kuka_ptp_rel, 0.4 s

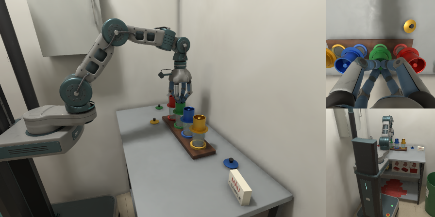R joints 10 -22 33 76 -1 71 -40, 671 71 178, 1 1 -100, 59 80 1, 8, tips 0 -13 157, 13 0 157, 0 14 157, -14 0 157. Torso joints 586. Camera 453 -749 486, 14 91 -39, 99 -17 -3

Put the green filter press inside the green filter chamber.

GRIP(15.5)
SET_thumb({thumb_x 0.0, thumb_y -8.2, thumb_z 2.4})
SET_index({index_x 11.7, index_y 0.0, index_z 4.4})
SET_middle({middle_x 0.5, middle_y 12.1, middle_z 4.4})
SET_ring({ring_x -12.1, ring_y 0.0, ring_z 4.4})
